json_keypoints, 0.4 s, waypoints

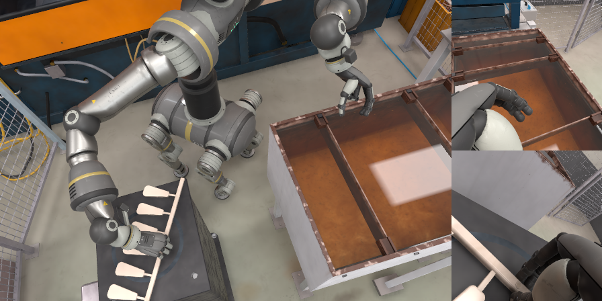R 316 -628 338, 3 2 -100, 92 39 4, 13, tips 12 24 105, 17 49 107, 3 49 106, -11 48 103, -23 44 92. L 651 -153 624, 24 -64 -73, -69 -64 33, 53, tips 12 -7 105, 20 -72 105, 5 -72 105, -8 -34 55, -18 -33 50. Camera 658 -675 1266, -31 39 -87, 86 50 -9
{"right": {"points": [312.1, -630.1, 458.2, 300.9, -633.9, 337.7, 330.9, -621.3, 338.9], "thumb": [12.2, 23.9, 104.7], "index": [16.9, 49.5, 106.6], "middle": [3.4, 48.7, 105.6], "ring": [-10.8, 47.7, 102.8], "little": [-22.8, 43.6, 91.7]}, "left": {"points": [622.3, -76.4, 712.5, 625.7, -176.0, 636.4, 676.0, -129.3, 612.3], "thumb": [12.3, -6.6, 104.5], "index": [20.0, -71.8, 105.4], "middle": [5.3, -72.1, 105.2], "ring": [-8.4, -33.6, 55.1], "little": [-18.2, -33.0, 49.9]}}

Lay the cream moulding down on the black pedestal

{"right": {"points": [311.1, -629.9, 472.1, 292.0, -636.9, 351.1, 339.2, -617.2, 353.3], "thumb": [12.0, 15.3, 104.2], "index": [16.5, 61.5, 105.2], "middle": [3.3, 60.7, 105.3], "ring": [-10.8, 59.5, 101.7], "little": [-23.9, 60.6, 91.7]}, "left": {"points": [622.3, -76.3, 712.6, 625.7, -175.8, 636.4, 675.9, -129.2, 612.3], "thumb": [12.3, -7.2, 104.4], "index": [20.0, -71.4, 105.2], "middle": [5.4, -71.6, 105.3], "ring": [-8.4, -33.6, 55.2], "little": [-17.8, -33.1, 49.4]}}
